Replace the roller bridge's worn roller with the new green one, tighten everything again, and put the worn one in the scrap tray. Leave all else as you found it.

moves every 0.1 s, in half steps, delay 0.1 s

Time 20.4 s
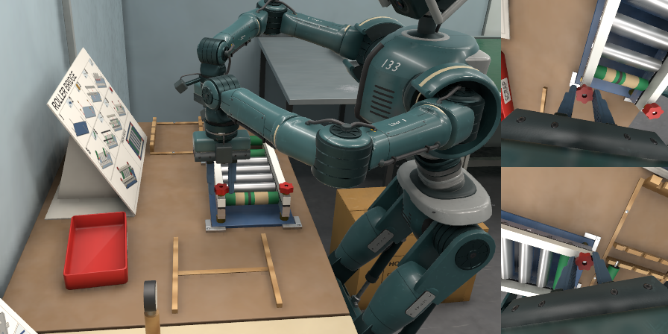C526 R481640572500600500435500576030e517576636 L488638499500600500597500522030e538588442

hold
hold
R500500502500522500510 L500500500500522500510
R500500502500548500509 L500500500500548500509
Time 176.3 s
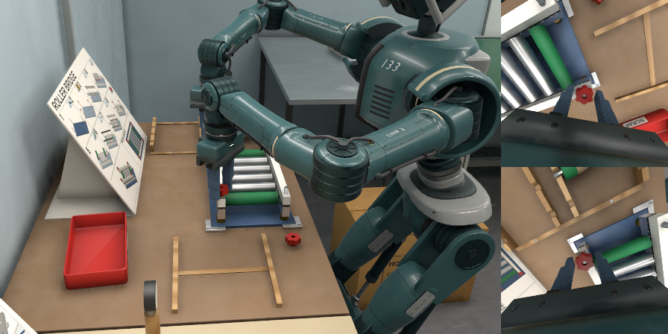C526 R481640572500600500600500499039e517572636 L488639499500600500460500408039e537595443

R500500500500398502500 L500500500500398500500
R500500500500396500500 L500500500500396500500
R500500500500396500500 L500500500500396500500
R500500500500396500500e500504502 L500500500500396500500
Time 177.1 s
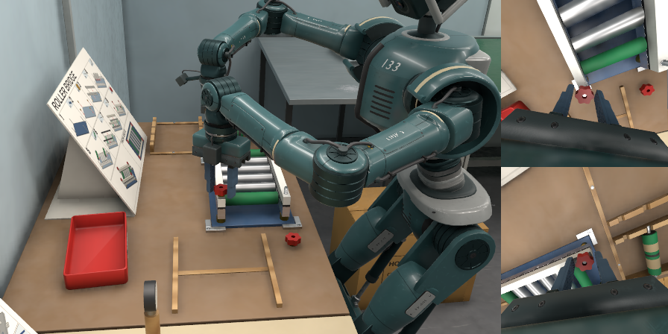C526 R481640572500600500500500600039e517576637 L488639499500600500592500461039e537597443

R500500502500464502500 L500500500500464498500
R500500500500524500500e500490496 L500500500500526500500
R500500500502568498500 L500500500500570502500
R500500500500594498500 L500500500500592500500
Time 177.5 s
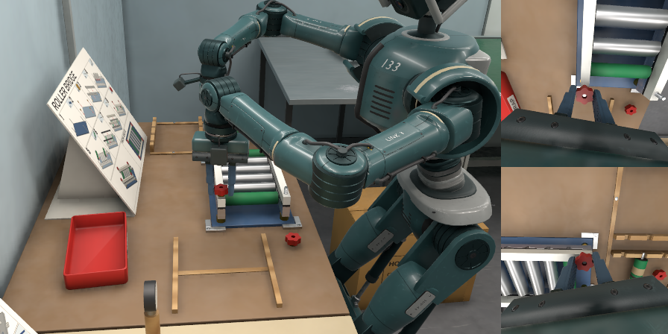C526 R481640572500600500471500596031e517576637 L488639499500600500599500489030e537598443

R500500500500602500500 L500500500500600500492e500488498
R500500500500602500490 L500500500500602502500
R500500500500602500500 L500500500500602502500
R500500500500604500500e502488498 L500500500500604500500
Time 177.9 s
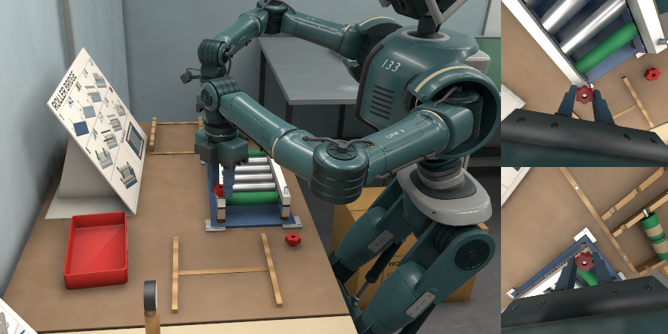C526 R481641572500600500543500590030e517575636 L488639499500600500566500425030e537596443

R500500500500604500500 L500500500500604500500
R500500500500602500500 L500500500500602500500
R500500500500602500500 L500500500502602500500
R500500500500602500500e500488494 L500500500502602500500
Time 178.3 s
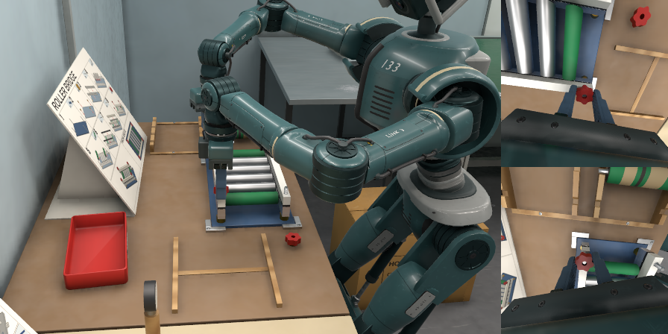C526 R481641572500600500594500533030e517573636 L488639499500600499494500400030e537596443

R500500500500604500500 L500500500502604500500
R500500500498602500500 L500500500502602500500
R500500500498602500500 L500500500502602500500
R500500500500602498500e502486496 L500500500502604500500
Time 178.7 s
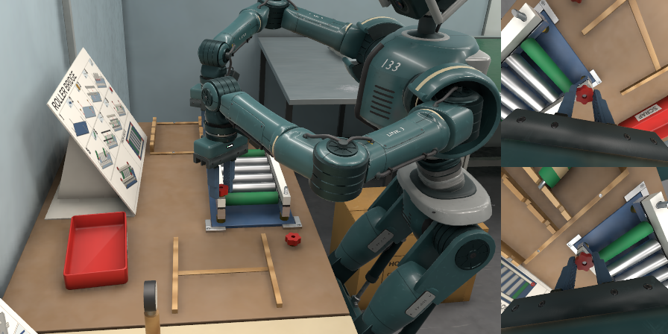C526 R481641572500600500591500458030e517571635 L488639499500600499425500433030e537595443

R500500500500602498500 L500500500502602500500
R500500500498604500500 L500500500502602500500
R500500500498604500500 L500500500500604500500
R500500500498602498500e502486494 L500500500500602500500
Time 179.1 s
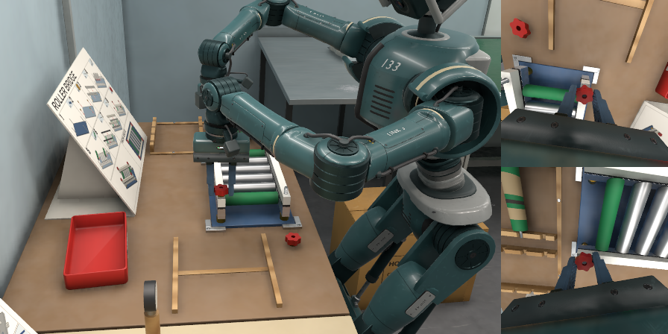C526 R481641572500600500534500406030e518568635 L488639499499600500400499505030e538594443

R500500500498602498500 L500500500500602500500
R498500500498602500500 L500500500500602500500
R498500500498604500500 L500500500500604500500
R498500500498602500500 L500500500500602500500
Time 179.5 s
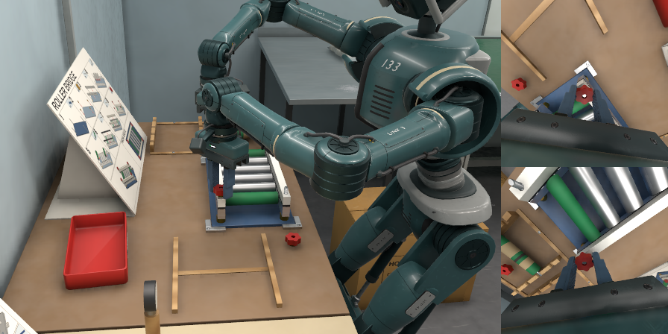C526 R481641572500600500450500413030e518565633 L488639499500600500440500580030e538594442

R500500500498592500500e504484494 L500500500500592500500
R500500500500578500500 L500500500500578500500
R500500500500564500500 L500500500500564500500
R500500500500550500500 L500500500500550500500
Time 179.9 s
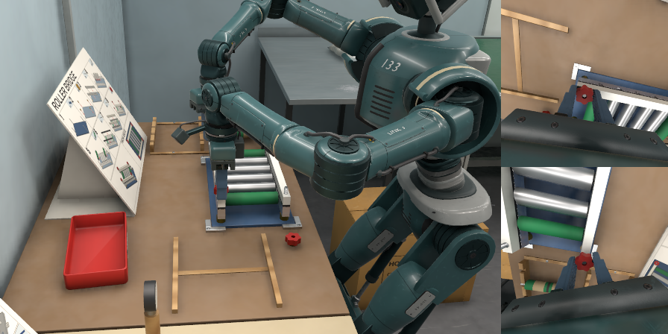C526 R481641572500600500410500455030e519563632 L488639499500600500494500600030e538594442

R500500500500528500500 L500500500500530500500
hold
R500500500500504500500
hold
